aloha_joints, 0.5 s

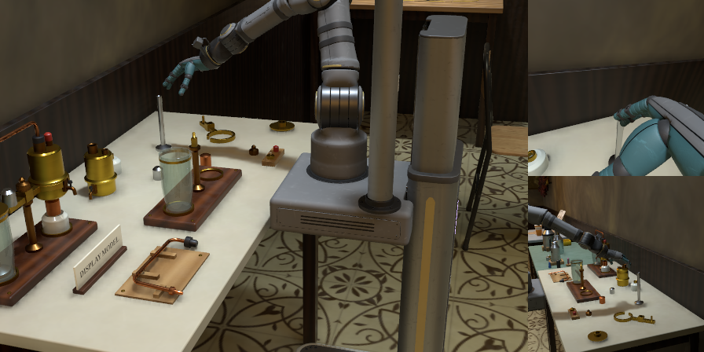R joints 79 22 54 110 40 13 -14, 542 -171 203, 44 49 -75, 73 -68 -1, 81, tips 13 -9 103, 20 86 105, 5 87 106. Torso joints 519. Base. Camera -231 1491 733, 28 -87 -40, -96 -29 -3
[1.384, 0.388, 0.946, 1.926, 0.699, 0.225, -0.236, 1.00, 0.013, -0.009, 0.103, 0.020, 0.086, 0.105, 0.005, 0.087, 0.106, 0.519, 0.000, 0.000, 0.000]

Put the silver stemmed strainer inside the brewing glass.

[0.840, 0.438, 0.360, 1.744, 0.606, 0.084, 0.155, 1.00, 0.013, -0.009, 0.103, 0.020, 0.087, 0.105, 0.005, 0.087, 0.106, 0.519, 0.000, 0.000, 0.000]
